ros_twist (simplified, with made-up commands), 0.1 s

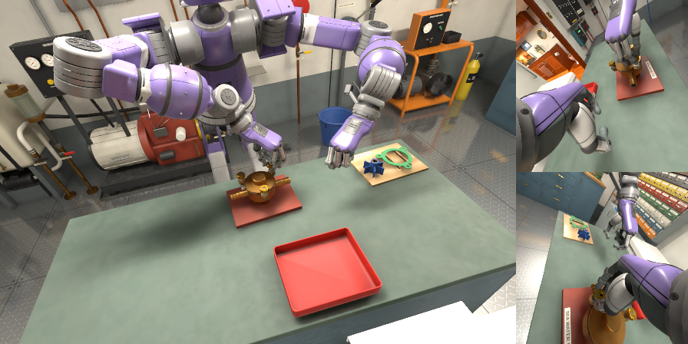R 384 51 121, 0 0 -100, 57 82 0, 16, tips 14 31 124, 24 61 125, 7 62 125, -10 43 56. L 472 224 123, 0 0 -100, -42 91 0, 16, tips 17 -25 106, 17 -68 107, 6 -44 75, -10 -40 66. Base. Camera 952 -94 607, -74 14 -66, 28 95 -12

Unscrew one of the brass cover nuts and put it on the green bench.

right_twist: {linear: {x: 0.006, y: -0.010, z: 0.042}, angular: {x: 0.00, y: 0.00, z: 0.00}}
right_gripper: {position: 0.000}
right_thumb: {thumb_x: 0.013, thumb_y: 0.001, thumb_z: 0.002}
right_index: {index_x: 0.000, index_y: 0.000, index_z: 0.000}
right_middle: {middle_x: 0.000, middle_y: 0.000, middle_z: 0.000}
right_ring: {ring_x: 0.000, ring_y: 0.000, ring_z: 0.000}
left_twist: {linear: {x: 0.000, y: 0.000, z: 0.000}, angular: {x: 0.00, y: 0.00, z: 0.00}}
left_gripper: {position: 0.016}
left_thumb: {thumb_x: 0.000, thumb_y: 0.000, thumb_z: 0.000}
left_index: {index_x: 0.000, index_y: 0.000, index_z: 0.000}
left_middle: {middle_x: 0.000, middle_y: 0.000, middle_z: 0.000}
left_ring: {ring_x: 0.000, ring_y: 0.000, ring_z: 0.000}
cmd_vel: {linear: {x: 0.000, y: 0.000}, angular: {z: 0.00}}
